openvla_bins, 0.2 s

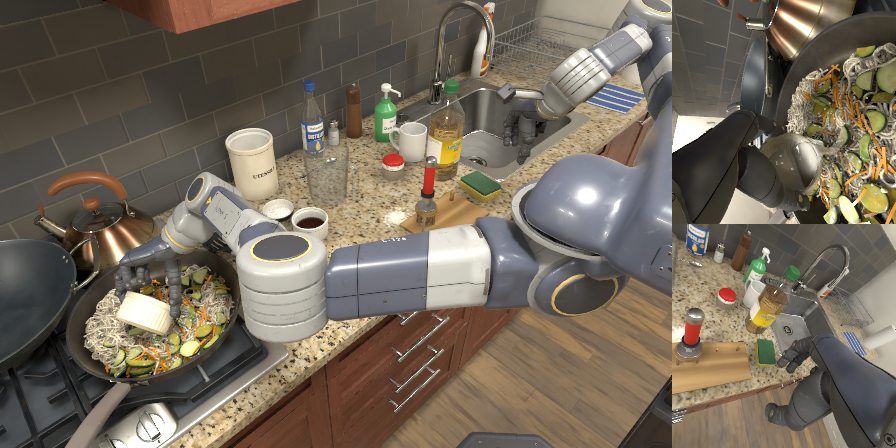R 373 -155 956, 2 74 67, -2 -67 74, 49, tips 15 14 124, 24 79 125, 6 79 125, -10 41 66, -22 39 59. L -325 138 808, -16 97 17, 93 20 -30, 83, tips 16 3 125, 24 -97 127, 6 -94 126, -10 -43 56, -22 -42 51. Base. Camera 759, -4 -77 -64

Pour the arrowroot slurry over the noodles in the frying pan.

128 128 128 128 128 128 131 128 128 128 128 128 128 128 128 128 128 128 128 128 128 128 130 127 133 105 124 135 182 128 128 128 128 128 128 128 128 128 128 128 128 128 128 128 128 128 128
